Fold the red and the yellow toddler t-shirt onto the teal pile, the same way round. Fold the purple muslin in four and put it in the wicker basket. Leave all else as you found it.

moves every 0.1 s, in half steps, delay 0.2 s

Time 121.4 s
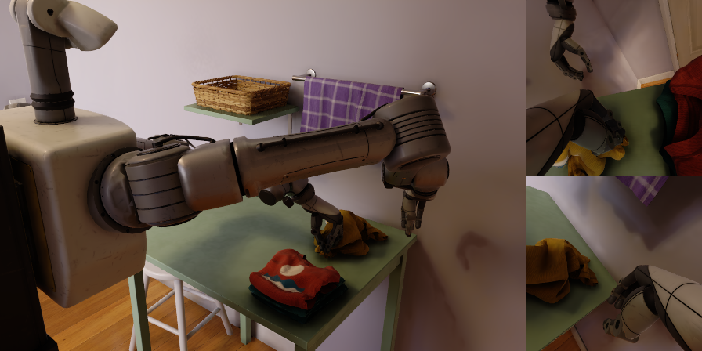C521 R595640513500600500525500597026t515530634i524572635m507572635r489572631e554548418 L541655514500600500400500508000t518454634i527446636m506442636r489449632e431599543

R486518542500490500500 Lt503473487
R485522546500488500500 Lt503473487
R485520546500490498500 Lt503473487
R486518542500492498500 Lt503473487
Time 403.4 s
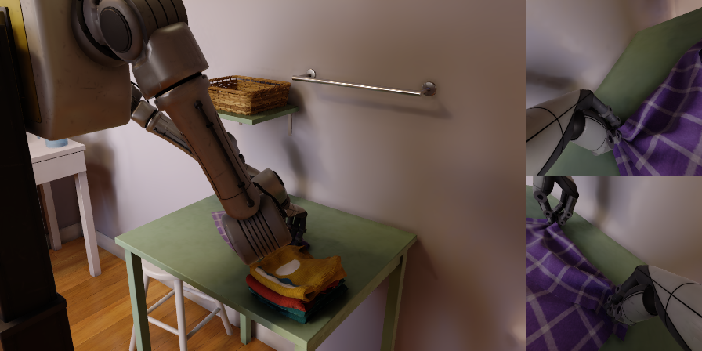C521 R516659529500600500568500573000t519552633i527557637m506543631r489551632e494593423 L491659592496600499404496472000t519449631i527438636m505442635r489447631e392565573

R483460510500472500500t499494501i498498499m500511504r500504500e544474501 Lt502481491
R490476505500484500500t499493501i499499499m500512504 Lt502481490
Ri499498499 Lt502481490
Rt500498500i499496499m500507504 Lt502481490
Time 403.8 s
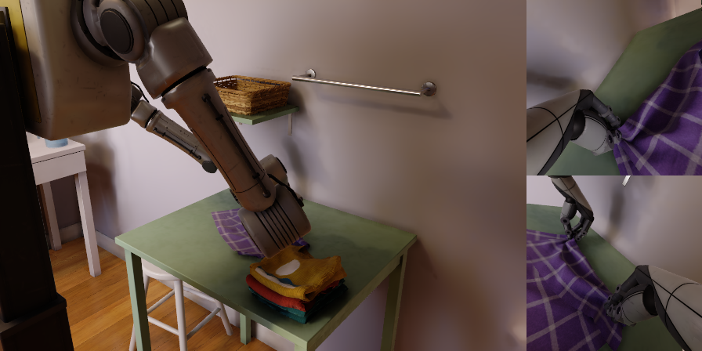C521 R513650532500600500554500584000t519551633i527558637m506544631r489552632e502589422 L491659592496600499404496472000t519449631i527438636m505442635r489447631e392565573

R498498500t500500499i499495499m500505503 Lt502481490
R498498500 Lt502481491
Lt502481491
R496498500 Lt502481490
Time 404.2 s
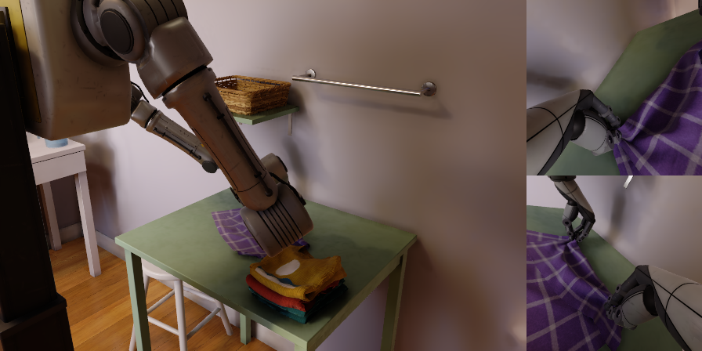C521 R513649532500600500553500585000t518549632i527558637m506549633r489555632e503588422 L491659591496600499404496472000t519449631i527438636m505442635r489447631e392565573

Ri499497499 Lt502481490
Rm499505503 Lt502481490
Lt502481490
Lt502481491
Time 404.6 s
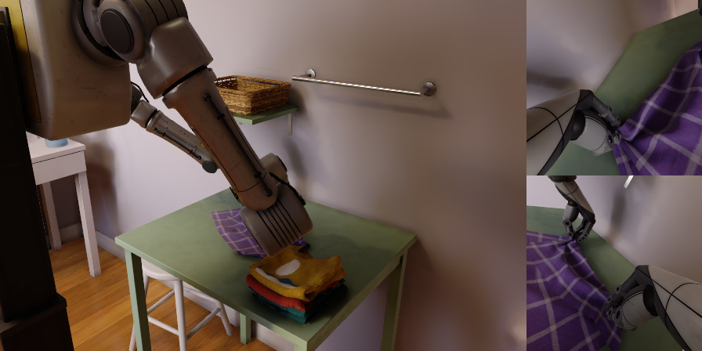C521 R513649532500600500553500585000t518548632i527557637m506550633r489555632e502588422 L491659591496600499404496472000t519449631i527438636m505442635r489447631e392565573

Rm500502501 Lt502481491
R498498500e482512504 Lt502481490
Re454528503 Lt502481490
Re434536505 Lt502481490
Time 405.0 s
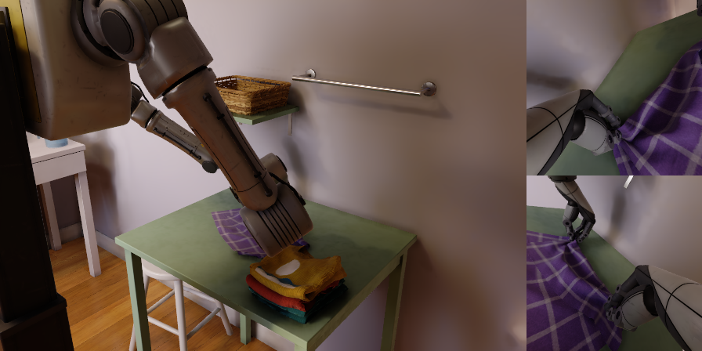C521 R513649532500600500553500585000t518547633i526557636m505554636r489555632e503588422 L491659591496600499404496472000t519449631i527438636m505442635r489447631e392565573

Rm500500499e427536510 Lt502481490
Rm501500499e433530513 Lt502481491
Lt502481491
R500498498m501499500 Lt502481490
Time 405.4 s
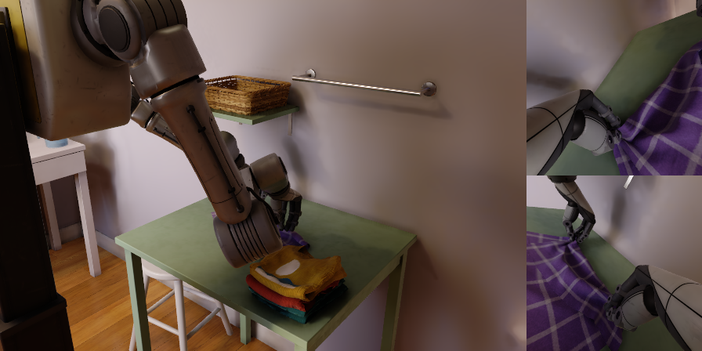C521 R512649532499600500553500585000t518547633i526557636m505554635r489555632e490595422 L491659592496600499404496472000t519449631i527438636m505442635r489447631e392565573

R502498498m500499500 Lt502481490
Lt502481490
Lt502481490
R498498500500496500500t500499500i500499500m500501500r500502500 Lt502481491
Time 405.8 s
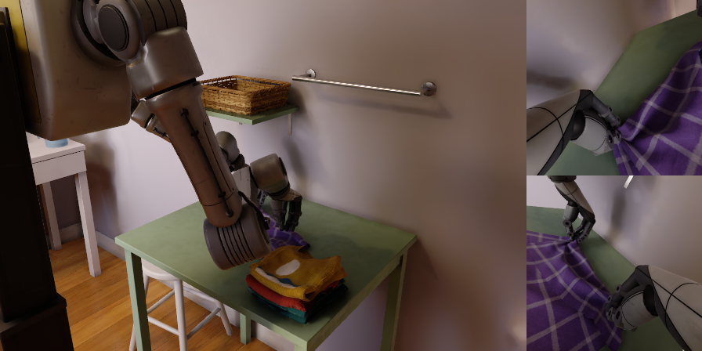C521 R513649532500600500553500585000t518547633i526557636m506554635r489555632e486597423 L491659592496600499404496472000t519449631i527438636m505442635r489447631e392565573

R496498500500490500500t498490501i501508501m500507500r500508500 Lt502481491
R496498500500482500500t496478501i502518501m500519501r500520500 Lt502481490
R496498500502472500500t496475500i500521500m500523501r500523500 Lt502481490
R494498503502466500500t497482500i500517499m500515500 Lt502481490
